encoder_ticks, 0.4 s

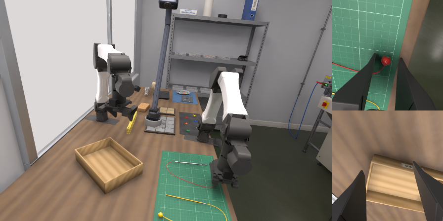R joints 44 18 77 87 91 47, 266 -63 150, -2 -3 -100, 6 100 -4, 75. L joints -14 23 102 56 87 -7, 365 371 13, 1 -5 -100, -11 99 -5, 36. Camera 963 272 511, -90 -19 -38, -24 97 9
2544,2255,2919,3042,3080,2584,75,1893,2305,3207,2682,3042,1965,36

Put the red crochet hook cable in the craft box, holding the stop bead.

2544,2255,2919,3042,3080,2584,75,1890,2305,3209,2679,3052,1963,19
